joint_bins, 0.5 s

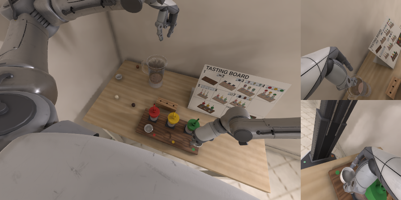R joints 72 60 -114 134 83 -29 -49, 334 -155 86, 0 -2 -100, -58 82 -1, 30, tips 13 17 134, 16 79 136, 7 48 69, -11 46 61. L joints 71 63 -48 130 71 -80 52, 585 136 453, 0 0 -100, -86 50 0, 12, tips 15 -31 134, 17 -71 135, 7 -47 80, -11 -44 71. Torso joints 921. Base. Head 21 58. Camera 120 25 725, 49 19 -85, 35 -94 0

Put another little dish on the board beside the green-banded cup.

105 113 138 121 81 127 178 39 128 128 128 128 128 128 128 128 128 128 128 128 128 128 128 128 128 128 128 29 128 128 128 128 128 128 128 128 128 128 128 128 128 128 128 128 128 128
